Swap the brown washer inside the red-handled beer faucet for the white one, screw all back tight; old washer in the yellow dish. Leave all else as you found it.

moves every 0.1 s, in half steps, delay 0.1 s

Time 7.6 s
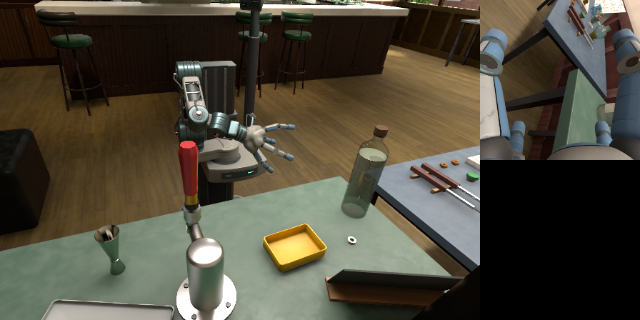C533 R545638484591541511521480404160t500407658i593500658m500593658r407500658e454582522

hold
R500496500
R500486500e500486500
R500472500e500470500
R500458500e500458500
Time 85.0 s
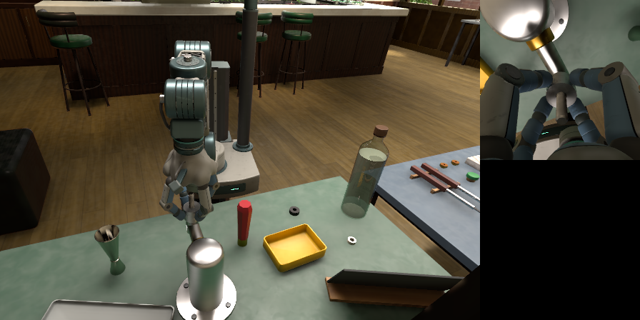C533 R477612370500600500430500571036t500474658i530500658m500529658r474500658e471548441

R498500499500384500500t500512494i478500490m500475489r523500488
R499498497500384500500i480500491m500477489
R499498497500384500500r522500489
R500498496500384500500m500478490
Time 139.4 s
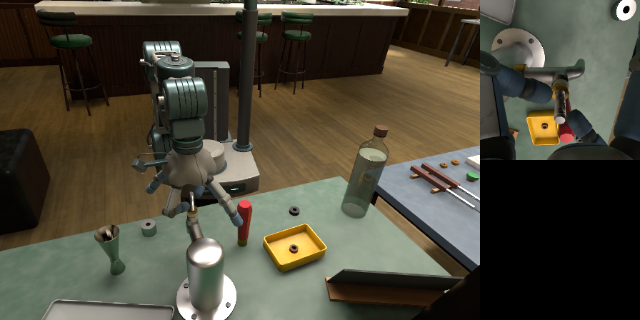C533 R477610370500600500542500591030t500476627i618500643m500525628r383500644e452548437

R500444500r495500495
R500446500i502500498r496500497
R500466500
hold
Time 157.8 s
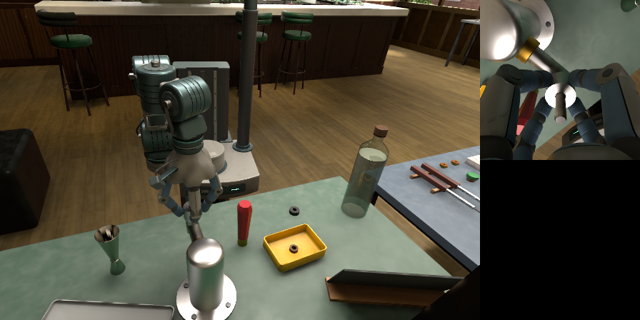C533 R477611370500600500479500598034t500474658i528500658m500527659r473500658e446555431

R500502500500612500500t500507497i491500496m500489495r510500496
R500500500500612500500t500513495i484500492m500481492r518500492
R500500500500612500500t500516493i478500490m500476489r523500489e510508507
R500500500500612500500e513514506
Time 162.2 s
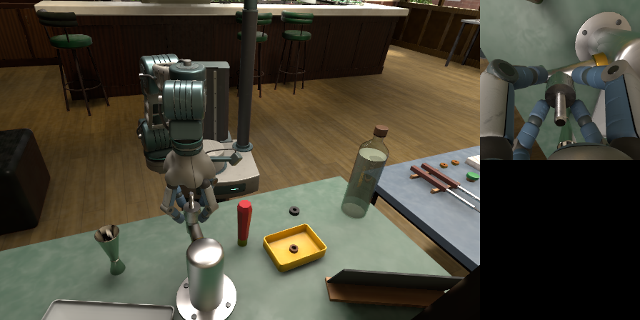C533 R477612370500600500443500417049t500466657i534500658m500534658r466500658e451556435

R500498500500388500500
R498498499500388500500e494514499
R499498497500388500500
R500498500500390500500
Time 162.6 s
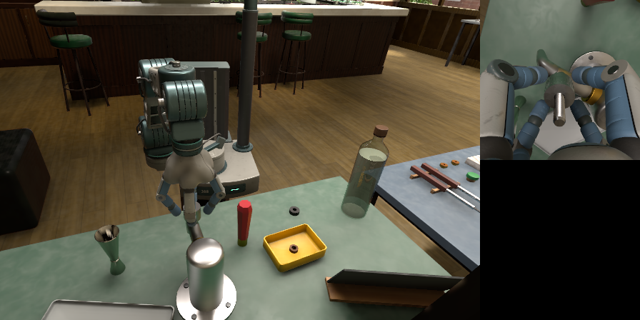C533 R477612369500600500521500402049t500466657i534500658m500534658r466500658e449558435

R502498501500390500500e503504497
R503502499500388500500
R500500500500388500500e502508501
R498500499500388500500
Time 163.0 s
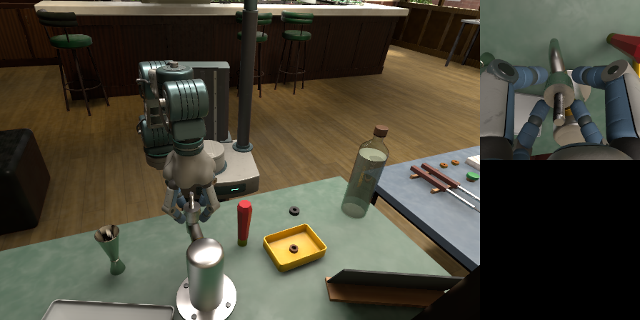C533 R477612370500600500585500448049t500466657i534500658m500534658r466500658e449559435

R500500500500388500500e501502498
R502500501500388500500
R500500500500388500500
R500500500500388500500
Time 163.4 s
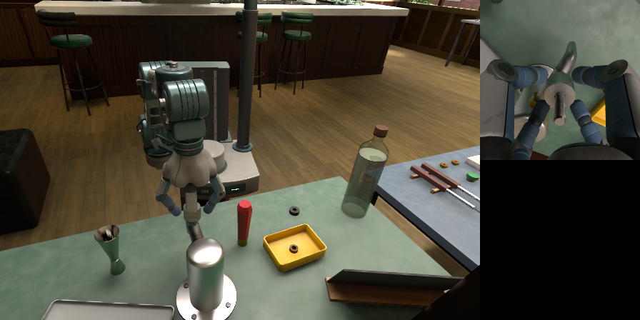C533 R477612370500600500597500526049t500466657i534500658m500534658r466500658e449560434

R500500500500388500500
R500498500500388500500
R500498500500388500500e497496497
R500500500500388500500
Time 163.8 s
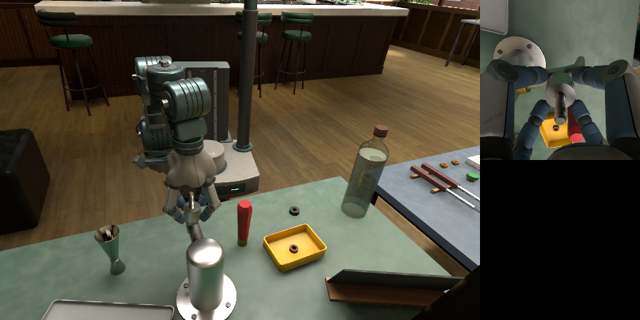C533 R477612369500600500547500588049t500466657i534500658m500534658r466500658e447557434

R501500503500388500500t500505500i495500500m500494500r506500500
R500500500500390500500
R498502499500412500500i495500500m500494500r506500500
R500502500t500505500i495500500m500494500r506500500
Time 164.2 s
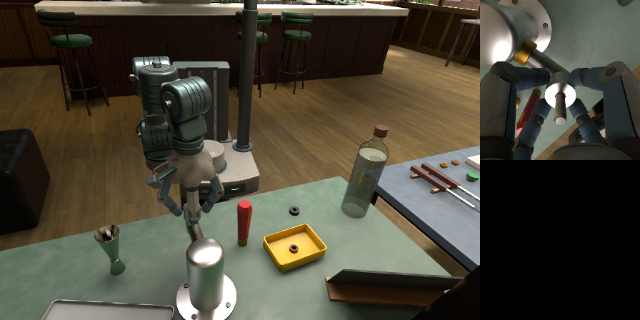C533 R477612370500600500470500595041t500470657i530500658m500530658r470500658e446556432

R500500500500512500500t500505500i495500500m500494500r506500500
R500500500500566500500t500505500i495500500m500499499r501500499
R500502500500602500500t500503499i494500498m500492497r507500497
R500502500500614500500t500513493i479500489m500476488r523500488
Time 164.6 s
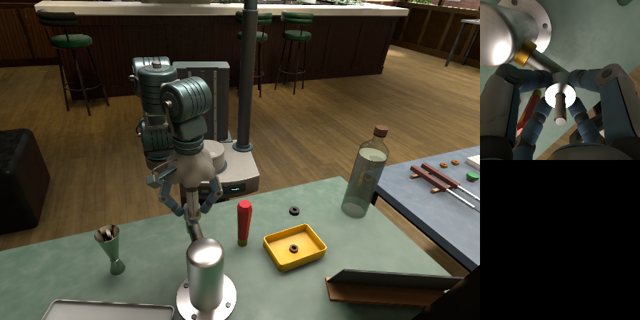C533 R477612369499600499489500599035t500473658i527500658m500528658r473500658e446556432

R500500500500614500500t500522487i466500479m500463478r536500478
R500500500500612500500t500525486i462500475m500460474r540500475
R500498500500612500500
R500498500500612500500i463500476
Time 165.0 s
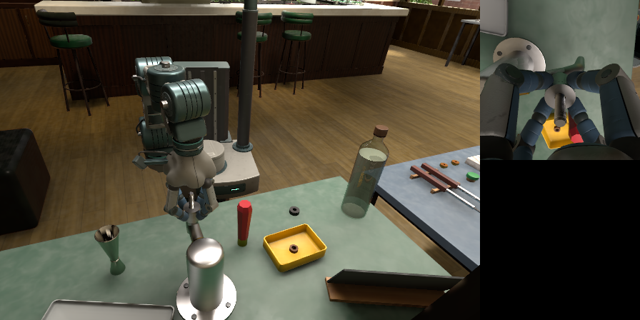C533 R477612370500600500565500576031t500475656i525500657m500525657r475500657e447557434

R500498500500612500500
R502498501500612500500r538500476
R502498501500612500500e507516499
R500498500500612500500
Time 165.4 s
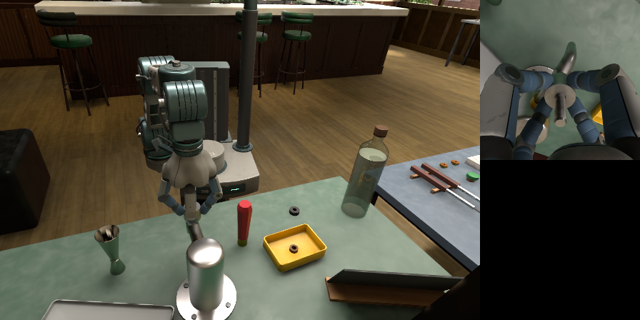C533 R477612370500600501600500504031t500475656i525500657m500525657r475500657e449557435

R500498500500612500500e501498503
R500498500500612500500
R500498500500612500500
R500498500500612500500
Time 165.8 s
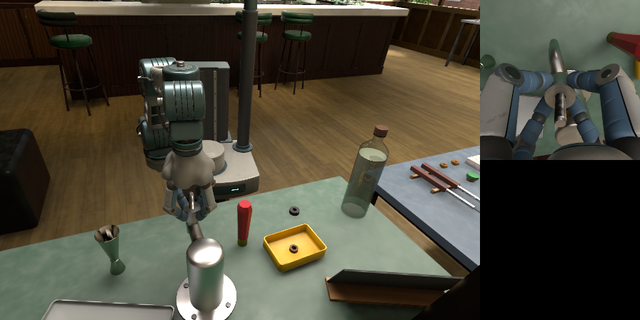C533 R477612370501600500571500430031t500475656i525500657m500525657r475500657e450558435

R500498500500612500500
R500498500500612500500e508492497
R501498498502612501500
R500498500500612500500
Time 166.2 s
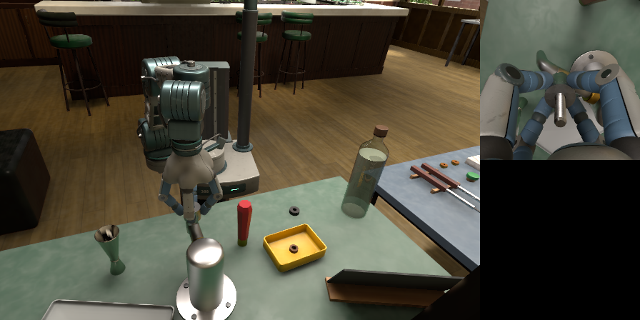C533 R477612370501600500498500400031t500475656i525500657m500525657r475500657e452557434

R500498500500614500500
R500498500500614500500
R500498500502604501500
R500498500500586500500
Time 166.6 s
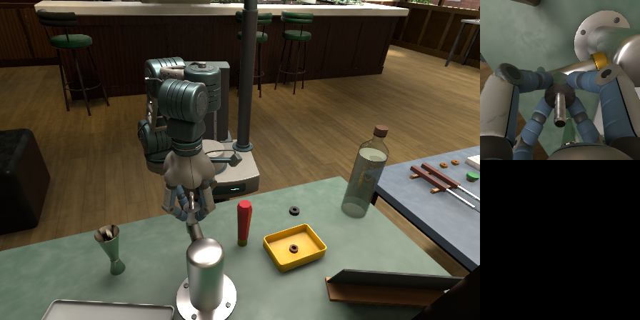C533 R477612370501600500425500434031t500475656i525500657m500525657r475500657e455557432

R500498500500570500500
R500498500500556500500
R500498500500540500500
R500498500500520500500
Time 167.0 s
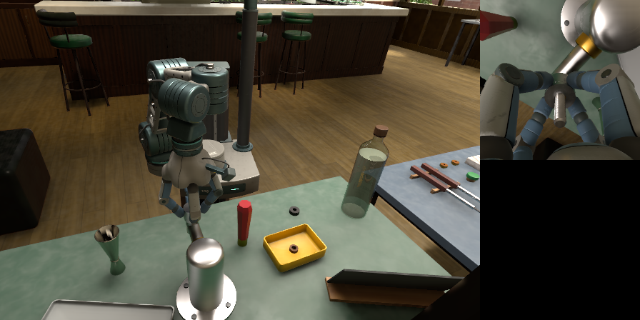C533 R477612370500600500403500476031t500475656i525500657m500525657r475500657e457557429

Rt500522489i465500478m499463477r536500478
Rt500516493i472501485m499471484r529501485
Rt500517492i471501484m499469483r530501484
R500498500500502500500t500516492i473501485m499471484r528501485
R500498500500526500500m499471484
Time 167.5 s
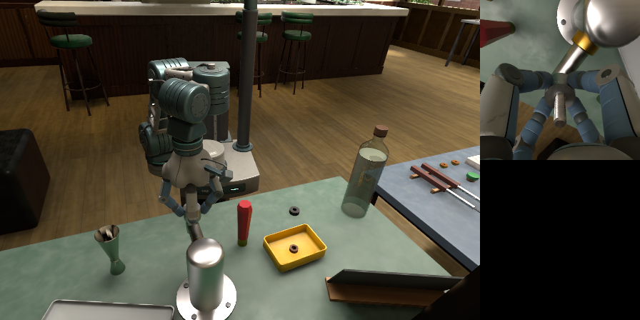C533 R477612370500600500402500481032t500475656i525500657m500525657r475500657e458556429

R500498500500556500500m499471484e500498500
R500498500500574500500e496496505
R500498500500576500500t500519491i469501482m499467481r532501482
R500498500500574500500t500521489i466501479m499464478r535501479e500496500
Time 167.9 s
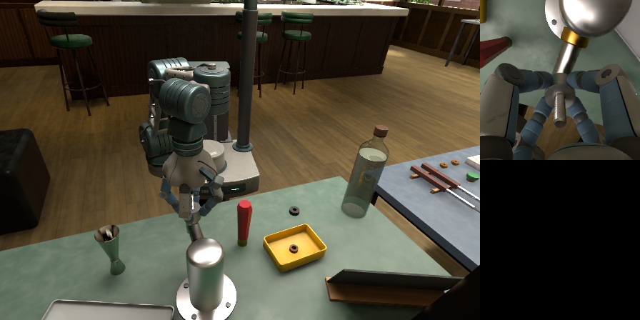C533 R477612370500600500401500515032t500475656i525500657m500525657r475500657e458556429

R500498500500570500500t500524487i463501475m499461474r538501475
R500498500498560499500m499461474e501500503
R500498500500550500500t500522489i465501478m499463477r536501478
R500498500500530500500i465501477m499463476r537501477e499498502
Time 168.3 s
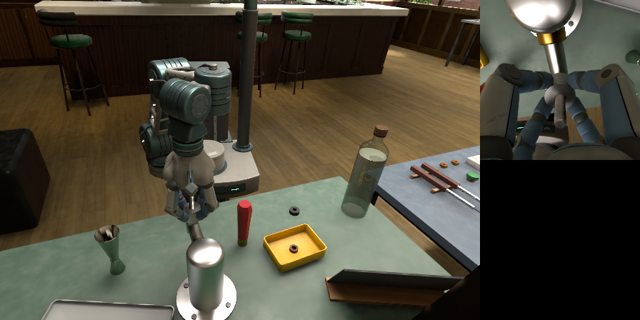C533 R477612370500600500420500560031t500475656i525500657m500525657r475500657e458556428

R500498500500512500500t500523488i463501476m499461475r538501476
Ri463501476m499461475
Ri463501476m499461475
hold
hold
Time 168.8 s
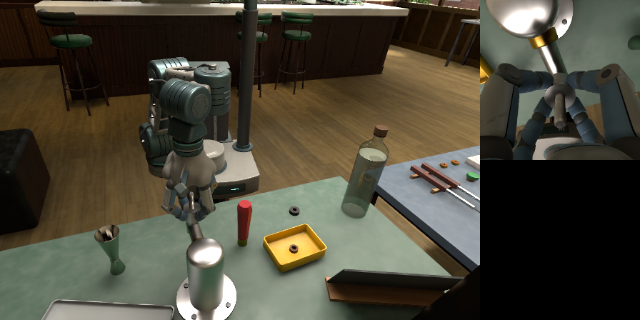C533 R477612370500600500429500570031t500475656i525500657m500525657r475500657e458556428

Rt500519491i469501482m499468481r532501482
R500498500500494500500t500507497i487500495m500487495r513500495
R500498500500482500500t500499500i501500500m500501500r499500500
R500498500498464499500t500497500i503500500m500503500r497500500
R500498500498434499500t500496500i504500500m500504500r495500500
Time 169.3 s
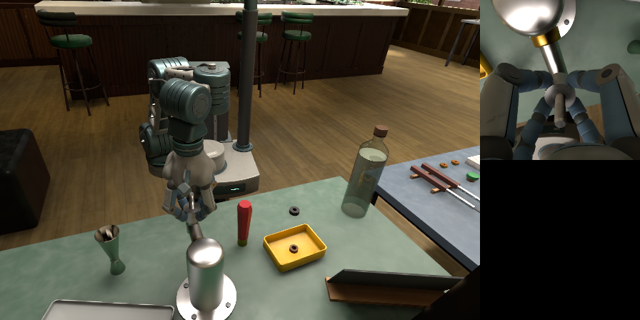C533 R477612370500600500423500564035t500473657i527500657m500527658r473500658e458556429

R500498500500406500500t500493500i507500499m500507499r493500499
R500500500500392500500t500493501i506500500r494500500
R500500500500388500500t500496501i504500500m500504500r496500500
R500498500501388498500r499500500
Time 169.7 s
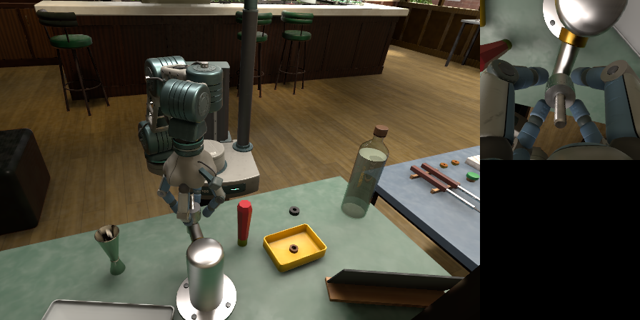C533 R477612369500600500400500501048t500466657i533500657m500533657r467500657e455556432

R500498500501390498500
R500498500500390500500
R500498500500390500500
R501498498501390498500
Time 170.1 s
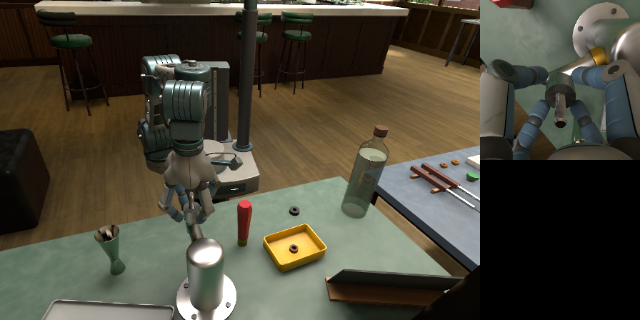C533 R477612370500600500430500428050t500466657i534500657m500534658r466500657e452556434

R498500499501392498500
R497498501500408500500
R501496498500426500500
R502498496500436500500
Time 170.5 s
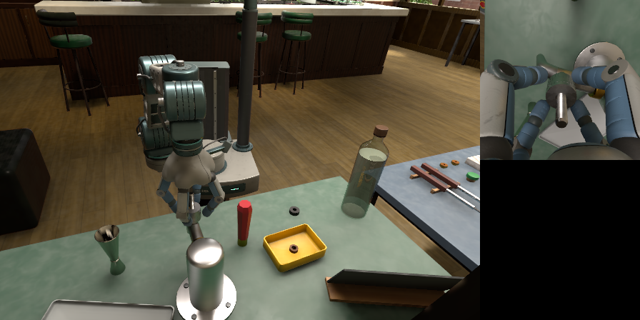C533 R477612370500600500495500400050t500466657i534500657m500534658r466500657e449556435

R500498500500428500500e483492494
R499498502500410500500
R500500500500396500500
R502504501501390498500
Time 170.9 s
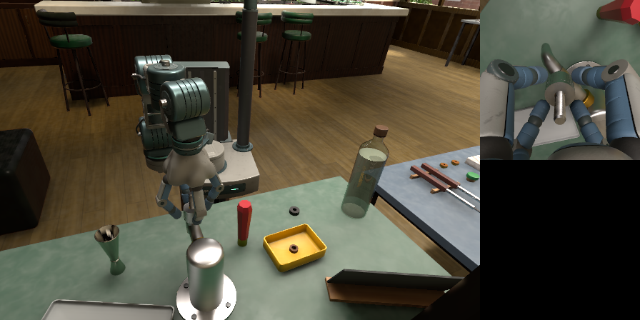C533 R477612369500600500552500414050t500466657i534500657m500534658r466500657e447556434

R502502501501388498500
R500502500500390500500
R497502501500390500500
R500500500500390500500
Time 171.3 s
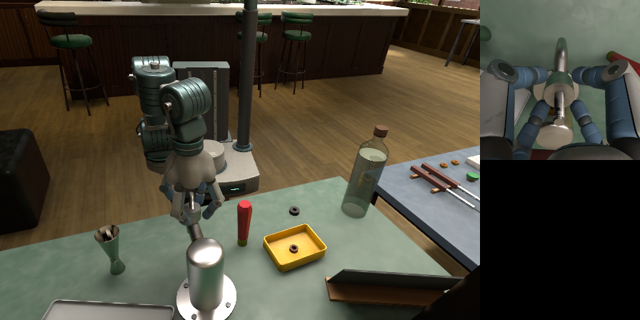C533 R477612370500600500598500478050t500466657i534500657m500534658r466500657e446556431

R503500499502390501500
R500500500502390501500
R499500502500388500500t500505500i496500500m500495500r504500500
R500502500500388500500
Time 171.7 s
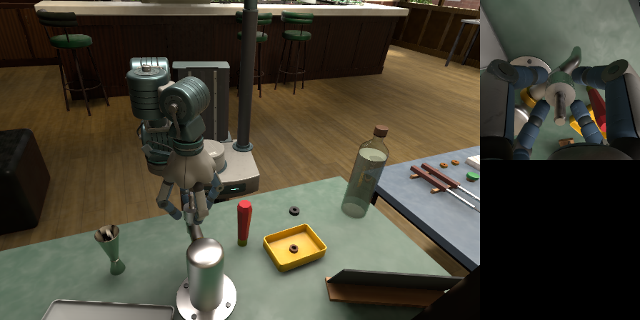C533 R477612370500600500583500555049t500466657i534500657m500534658r466500657e446555427

R500502500500416500500t500505500i496500500m500495500r504500500
Rt500505500i496500500m500495500r504500500
R500500500500500500500t500505500i496500500m500495500r504500500
R499500502500518500500t500505500i496500500m500495500r504500500
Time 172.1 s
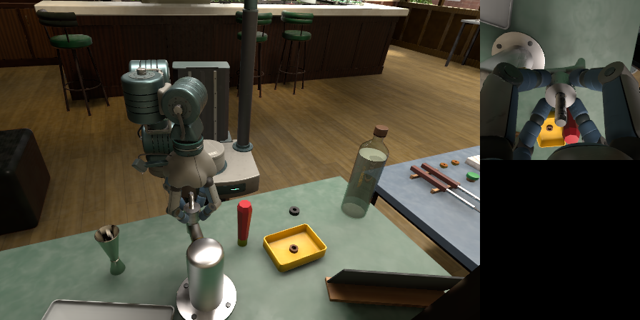C533 R477612369500600500549500587037t500472658i529500657m500528658r471500657e447556423

R500500500500536500500t500500499i501500500m500500499r504500500
R500500500500560500500t500505498i494500498m500492497r506500498
R500500500500576500500t500516493i478500490m500477489r521500490
R499500502500580500500t500525487i465500479m500464479r533500480
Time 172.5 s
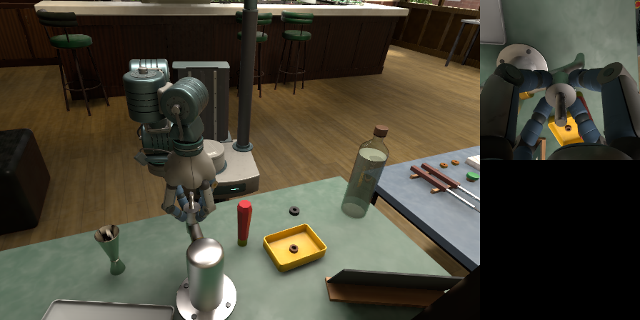C533 R477612369500600500574500567034t500474657i528500657m500527657r474500657e446556425

R500498500500580500500t500527485i462500476m500461475r536500477
R502498501500580500500
R502498501500578500500t500525486
R502498501500574500500
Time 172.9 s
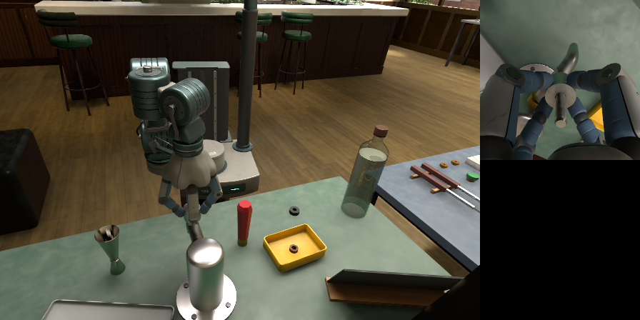C533 R477612369500600501599500517031t500476657i526500657m500525657r476500656e446556428

R502498501500568500500
R502498501500560500500
R502498501500544500500
hold
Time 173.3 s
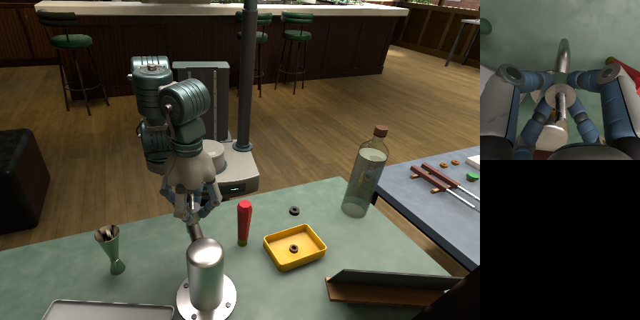C533 R477612369500600501597500474031t500475657i526500657m500525657r476500656e446556430

hold
hold
R502498501500504500500t500513494i480500490m500479490r519500490
R502498501500502500500t500499500i501500500m500500499r501500500
R502498501499500502500t500498500i502500500m500502500r498500500
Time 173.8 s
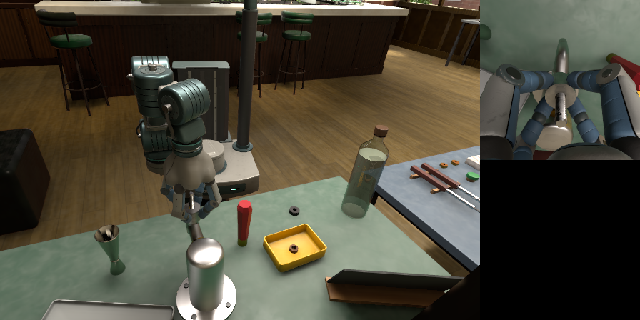C533 R477612369500600501596500471031t500475657i526500657m500525657r476500656e446555430

R502498501499498502500t500496500i504500500m500504500r496500500
R501498503500496500500t500493500i507500500m500508500r492500500
R500496500501496498500t500492500i508500500m500508500r491500500
R499478497t500494500i505500500m500506500r494500500
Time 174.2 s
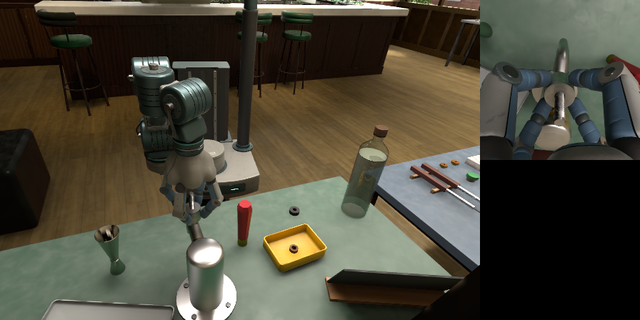C533 R477612370500600500597501474040t500470657i530500657m500529657r471500657e446556430

R499458497500498500500t500498500m500502500e519462522
R499458497e536464532
R502468501499500502500e552478532
R504470502e558490526
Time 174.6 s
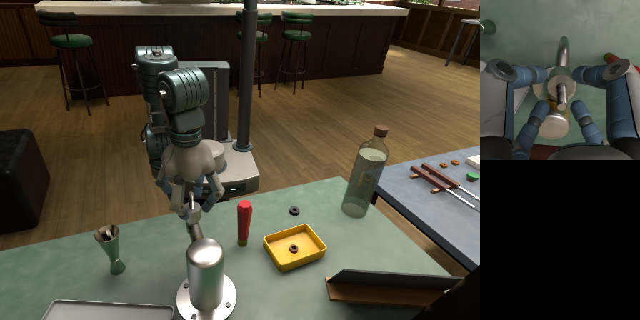C533 R477606369500600500597500475051t500465657i535500657m500535657r465500657e450549434

R503468503e551496518
R502466505e530498507
R500460500
R497448497
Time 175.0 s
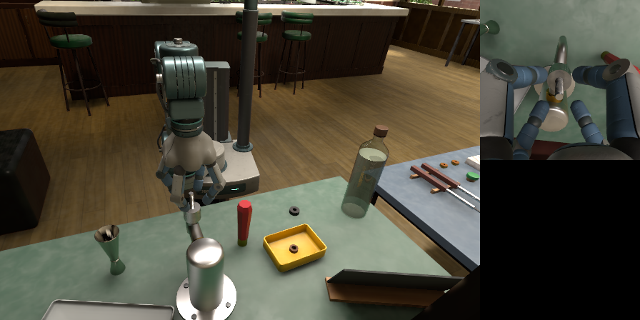C533 R477601370500600500597500475051t500465657i535500657m500535657r465500657e459548439

R508444506500492500500t500501500i499500500m500498500r501500500
R530456520500478500500t500509497i486500495m500485495r514500495
R553476534502466501500t500501500i498500500m500497500r502500500
R573498548502460501500t500510497i484500495m500484494r516500495
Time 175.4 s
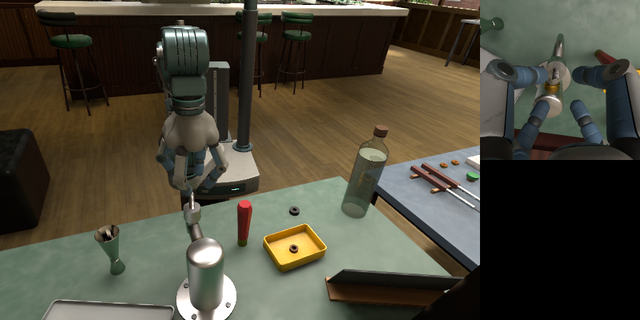C533 R480591371500600500598500482045t500467657i532500656m500532657r468500656e461548438

R585512555500458500500t500498502i504500503m500505502r496500503
R588522559500460500500t500505499i493500498m500492498r507500498
R588528559500462500500t500496502i507500503m500508503r493500503
R588534557501464498500
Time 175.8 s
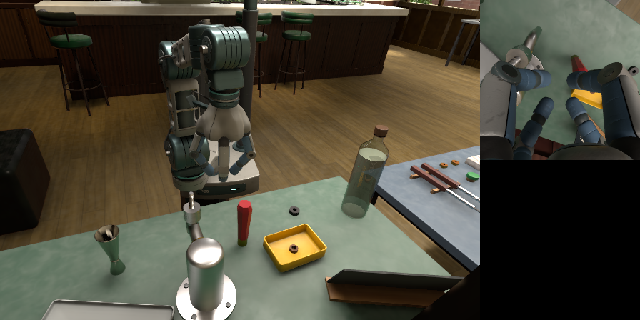C533 R496592382499600500599501511035t500471656i526500656m500525655r474500656e462548442

R587538556501466498500
R585544555501466498500
R585548555503466499500m500502501
R583552555500468500500
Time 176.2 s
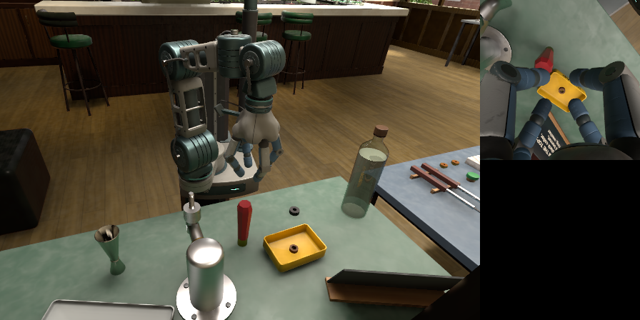C533 R514600394500600500593500536042t500469657i530500657m500530657r470500657e463548443

R579556553500470500500
R576558551500472500500
R575564549501472498500
R570572544501468498500
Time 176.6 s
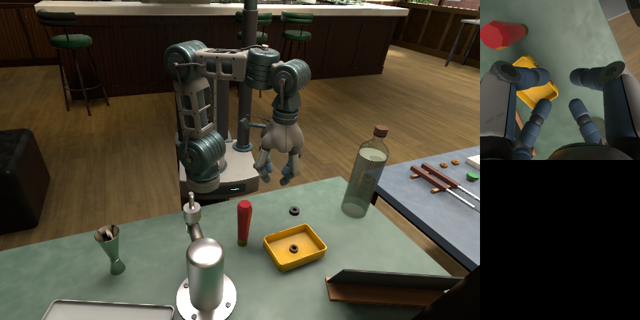C533 R531612405499600500583501556043t500469657i530500657m500531658r470500657e469548440

R563578541501462498500
R554582535501460498500
R544582529501460498500
R530578520501462498500
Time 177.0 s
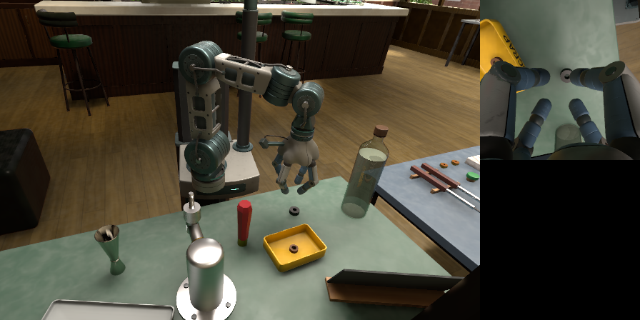C533 R545628414499600500566501575043t500469657i530500657m500531658r470500657e479548437

R518570513501462498500
R510562507501460498500
R505546504501468498500
R502522501499484497500
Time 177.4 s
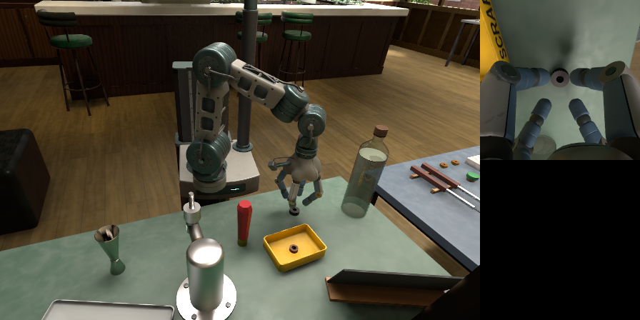C533 R549643417499600500541500591043t500469657i530500657m500531658r470500657e487548435

hold
hold
hold
R500512500
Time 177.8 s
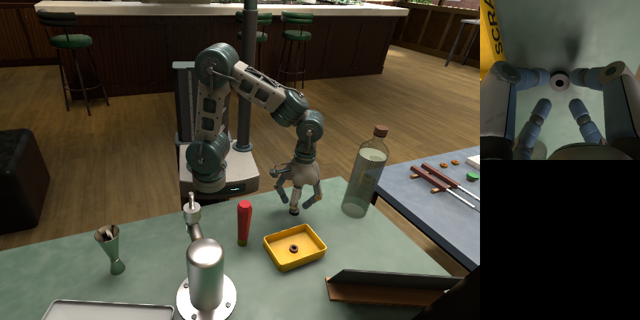C533 R550646417500600500535500594043t500469657i530500657m500531658r470500657e488548435

R502524501
R503530499
R503526499t500504500i496500500m500495500r504500500
R500520500
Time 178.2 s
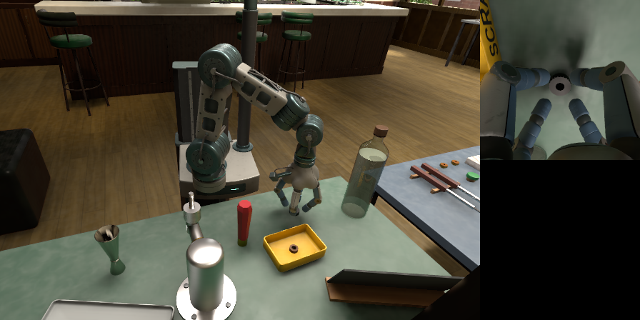C533 R550650417500600500535500594043t500469657i530500657m500531658r470500657e490548434

R499514502t500504500i496500500m500495500r504500500
R500506500500500500500t500504500i496500500m500495500r504500500
Rt500504500i496500500m500495500r504500500
Rt500504500i496500500m500495500r504500500
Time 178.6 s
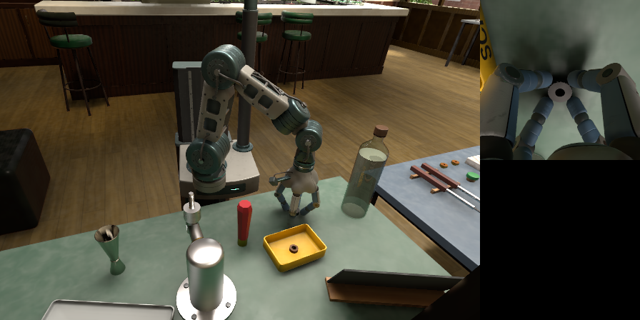C533 R550653417500600500535500594033t500474657i526500657m500526658r474500657e492549434

Rt500504500i496500500m500495500r504500500
Rt500499500i501500500m500500499r505500500
Rt500502499i497500499m500496498r502500499
Rt500503498i495500498m500494497r504500498
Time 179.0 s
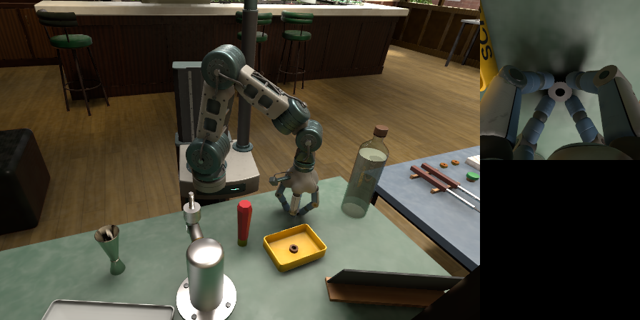C533 R550653417500600500535500594029t500476658i524500658m500524658r477500658e492549434

Rr503500498
hold
hold
R500488500500490500500
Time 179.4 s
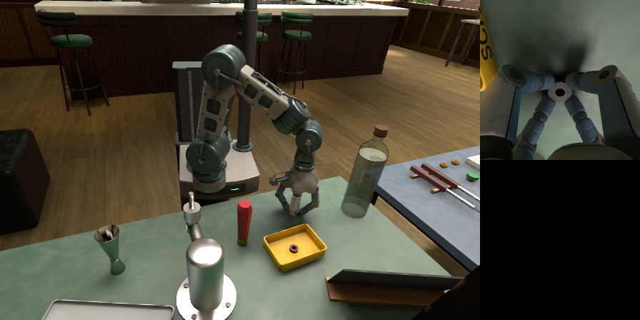C533 R550653417500600500535500594027t500477657i523500657m500523658r477500657e492549434

R500474500500482500500
R496452498500478500500
R490432493500476500500
R478412486500476500500
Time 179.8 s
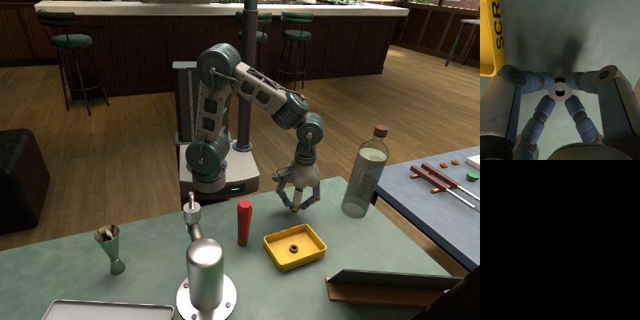C533 R550646417500600500523500597027t500477657i523500657m500523658r477500657e489548434

R466404478502476501500
R452404470502476501500
R443410461499478502500
R434416455499478502500
